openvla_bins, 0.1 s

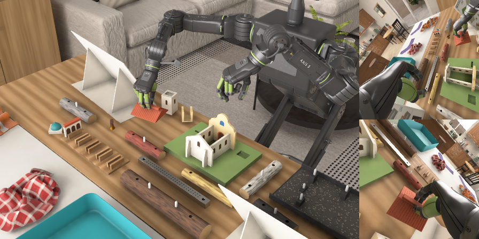R -123 -60 1707, 0 82 58, -48 51 -71, 9, tips 15 33 125, 24 57 125, 6 57 126, -10 43 56, -22 42 51. L 165 -71 1303, 0 82 58, 100 -3 4, 28, tips 15 -25 124, 24 -68 125, 7 -69 125, -10 -40 66, -21 -39 60. Base. Camera 1789, 0 -82 -57

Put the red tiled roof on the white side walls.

137 126 118 128 118 121 0 128 128 128 128 128 128 128 128 128 128 128 128 128 128 128 128 128 128 128 128 128 75 128 128 128 128 128 128 128 128 128 128 128 128 128 128 128 128 128 128
